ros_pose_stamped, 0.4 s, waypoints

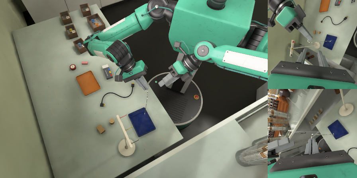R 472 -155 384, 10 67 -74, 36 -71 -60, 2. L 446 -79 428, 47 -48 -75, -62 43 -66, 40. Camera 853 -46 1104, -43 -19 -88, -41 91 1
right_pose: {position: {x: 0.4722, y: -0.1546, z: 0.3836}, orientation: {x: -0.919, y: -0.153, z: -0.112, w: 0.345}}
right_gripper: {position: 0.0016}
left_pose: {position: {x: 0.4455, y: -0.0791, z: 0.4276}, orientation: {x: -0.413, y: 0.838, z: -0.339, w: 0.111}}
left_gripper: {position: 0.0400}

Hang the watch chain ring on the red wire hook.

right_pose: {position: {x: 0.5260, y: -0.1568, z: 0.3804}, orientation: {x: -0.912, y: -0.250, z: -0.174, w: 0.275}}
right_gripper: {position: 0.0024}
left_pose: {position: {x: 0.4421, y: -0.0687, z: 0.4338}, orientation: {x: -0.411, y: 0.842, z: -0.330, w: 0.117}}
left_gripper: {position: 0.0409}
